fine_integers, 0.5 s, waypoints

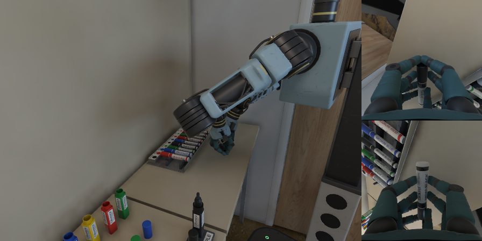R 377 42 64, 26 32 -91, -60 -68 -41, 13, tips 19 -14 129, 19 16 131, -19 16 131, -19 -14 130. L 319 96 64, -12 -19 -98, 66 72 -22, 0, tips 19 4 131, 19 -7 131, -19 -16 131, -19 18 131. Base. Camera -113 828 576, 63 -67 -40, -74 -67 -4
37710,4219,6417,-25543,9661,-1910,1337,1903,-1352,12938,1857,1606,13094,-1857,1560,13069,-1857,-1417,12999,31861,9570,6401,-11101,-28752,3365,0,1886,406,13063,1857,-706,13056,-1857,-1602,13062,-1857,1814,13070,0,0,0

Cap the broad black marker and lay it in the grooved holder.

38008,3915,6431,-25520,9719,-1922,0,1876,2422,9955,1857,-3516,7687,-1857,-3528,7671,-1857,3495,7799,31022,10414,6767,-11084,-28733,3370,0,1886,364,12853,1857,-247,12738,-1857,-910,12769,-1857,1065,12770,2,-3,-2
